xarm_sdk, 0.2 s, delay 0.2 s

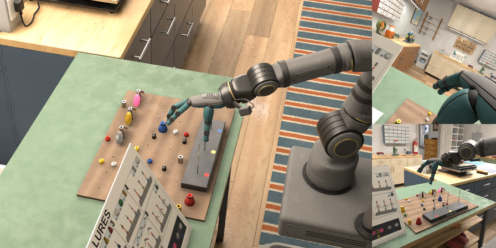R 433 183 224, 31 39 -87, 95 -5 32, 81, tips 13 -10 103, 20 88 105, 5 89 105. Base. Camera 215 1253 1232, 15 -72 -67, -97 -23 3
arm.set_servo_cartesian([433.3, 183.3, 224.0, 159.8, -22.7, 94.8])
arm.set_gripper_position(850)
arm.move_thumb(12.7, -10.3, 103.3)
arm.move_index(19.9, 88.2, 104.5)
arm.move_middle(5.3, 89.0, 105.3)
base.move(0.0, 0.0, 0.0)

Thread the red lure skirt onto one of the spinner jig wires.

arm.set_servo_cartesian([426.7, 200.1, 178.4, 167.1, -13.4, 99.8])
arm.set_gripper_position(722)
arm.move_thumb(12.8, 0.3, 104.5)
arm.move_index(19.9, 75.3, 105.5)
arm.move_middle(5.3, 77.7, 105.4)
base.move(0.1, 0.1, 0.0)
